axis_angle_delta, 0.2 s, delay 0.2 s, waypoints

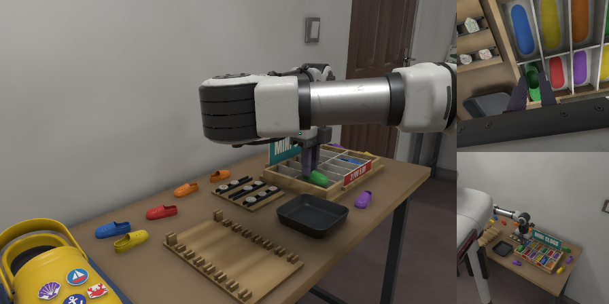R 544 -259 63, 0 0 -100, -37 -93 0, 20. Base. Camera 403 514 385, 40 -85 -33, -91 -41 -3

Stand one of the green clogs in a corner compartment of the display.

position: -0.1 0.0 -2.1; rotation: -0.95 0.10 -0.30 0.1; gripper: 3.4
base: 0.1 0.0 0.0
